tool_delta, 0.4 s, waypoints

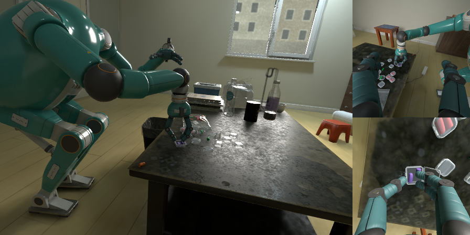R 32 302 725, 6 100 1, 97 -6 23, 18, tips 0 -18 146, 12 17 146, -12 17 146. L -50 11 1029, 1 24 -97, -100 -4 -2, 126, tips 0 75 145, 12 -74 147, -12 -74 147. Camera 337, 2 29 96, 100 -7 0

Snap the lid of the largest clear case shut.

R501512463470500500566t500467500i500534500m500534500 L500500500
